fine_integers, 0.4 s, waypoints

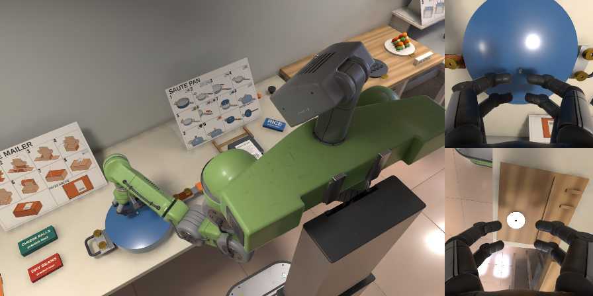R 385 -473 927, 0 1 -100, 98 20 0, 51, tips 19 -33 133, 18 33 132, -18 33 132, -18 -33 132. L 457 409 942, 4 0 -100, -7 100 0, 21, tips 18 19 130, 18 -18 130, -18 -17 130, -18 18 130. Base. Camera -282 394 2041, 58 -28 -77, -47 -88 -3
38470,-47297,92698,-19776,-24306,-177,5052,1867,-3332,13324,1842,3320,13249,-1842,3307,13244,-1842,-3335,13225,45661,40916,94213,-1089,30950,-1,2065,1788,1866,13044,1842,-1800,13048,-1842,-1740,13014,-1842,1804,13038,0,0,0

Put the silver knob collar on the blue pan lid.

37663,-48680,87196,-19907,-24267,-65,5132,1868,-3349,13318,1842,3396,13259,-1842,3404,13272,-1842,-3429,13258,45685,40923,94199,-1090,30958,-5,2075,1788,1859,13044,1842,-1843,13042,-1842,-1751,13006,-1842,1815,13031,-6,2,0
